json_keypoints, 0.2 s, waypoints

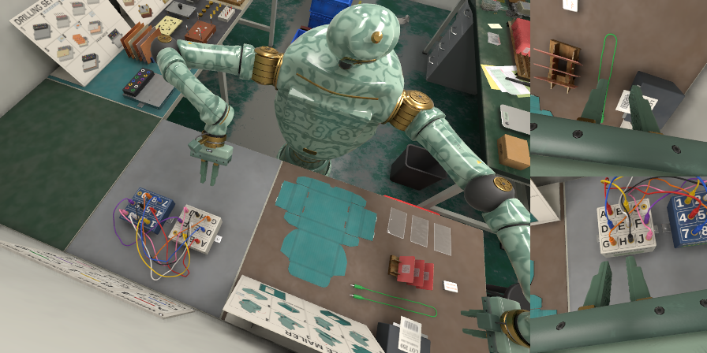R 497 -270 191, 61 5 -79, 8 -100 0, 21. L 609 519 184, 0 -1 -100, 99 10 0, 30. Base. Camera 758 -29 875, -44 -11 -89, -35 93 6
{"right": {"points": [423.8, -276.1, 286.1, 495.2, -250.1, 191.0, 498.5, -290.6, 191.1]}, "left": {"points": [608.6, 519.2, 304.4, 633.7, 521.1, 184.5, 584.3, 515.9, 184.3]}, "base": [0.0, 0.0, 0.000]}

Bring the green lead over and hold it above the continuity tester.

{"right": {"points": [423.8, -276.6, 285.9, 495.1, -250.5, 190.8, 498.4, -291.0, 190.9]}, "left": {"points": [608.5, 518.9, 304.6, 633.7, 520.9, 184.7, 584.3, 515.7, 184.5]}}
